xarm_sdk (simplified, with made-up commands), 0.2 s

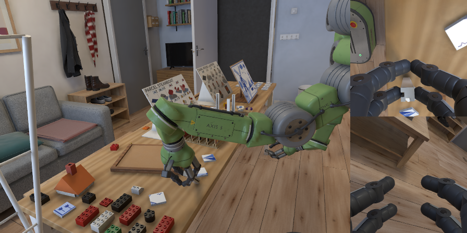R 322 -363 636, 88 -22 -42, 5 -84 55, 29, tips 18 -23 147, 18 22 147, -18 22 147, -18 -22 147. L 479 350 854, 4 -35 -94, 100 8 1, 0, tips 19 8 146, 18 -5 146, -18 -15 147, -18 13 147. Base. Camera 180 892 1278, 48 -81 -34, -87 -48 -7
right.set_servo_cartesian([321.9, -362.7, 636.3, 127.5, -46.4, 46.9])
right.set_gripper_position(198)
right.move_thumb(18.4, -23.0, 146.5)
right.move_index(18.4, 22.4, 146.6)
right.move_middle(-18.4, 22.4, 146.6)
right.move_ring(-18.4, -22.4, 146.6)
left.set_servo_cartesian([479.0, 350.0, 854.2, 179.6, 20.7, 94.6])
left.set_gripper_position(0)
left.move_thumb(18.5, 8.1, 145.9)
left.move_index(18.4, -5.0, 146.3)
left.move_middle(-18.4, -15.1, 146.6)
left.move_ring(-18.4, 13.2, 146.8)
base.move(0.0, 0.0, 0.0)

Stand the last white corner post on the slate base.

right.set_servo_cartesian([321.9, -362.9, 636.1, 127.6, -46.5, 46.8])
right.set_gripper_position(201)
right.move_thumb(18.4, -22.9, 146.6)
right.move_index(18.4, 22.7, 146.7)
right.move_middle(-18.4, 22.7, 146.7)
right.move_ring(-18.4, -22.8, 146.7)
left.set_servo_cartesian([479.7, 336.2, 866.7, 179.9, 13.0, 95.2])
left.move_thumb(18.5, -8.9, 136.9)
left.move_index(18.4, 19.1, 131.3)
left.move_middle(-18.4, 11.9, 133.6)
left.move_ring(-18.4, -12.8, 132.8)
